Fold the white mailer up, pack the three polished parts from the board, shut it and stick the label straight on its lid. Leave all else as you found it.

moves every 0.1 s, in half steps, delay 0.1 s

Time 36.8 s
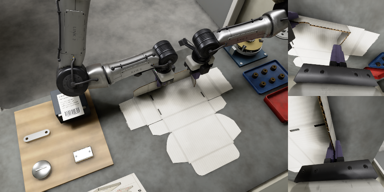C559 R522709392499600500458500591003e445662364 L556695394500600500591500542000e632635421

hold
hold
L500500500
R500500500500500500527 L510498503
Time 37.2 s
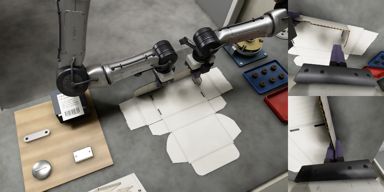C559 R522709392499600500458500591003e445662364 L556695394500600500591500542000e632635421

R499500503 L543496519
R500488506 L577496535
R502454506 L592500541
R503430490502500499540 L592506534e557456576
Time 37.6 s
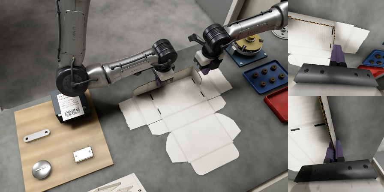C559 R522705393500600500458500591013e446662363 L570695400500600500591500542000e642630433

R511452452500500500540 L591518526
R525488420500500500540 L590526522
R532504407500500500540 L591532524
R530508409500500500540 L584540522
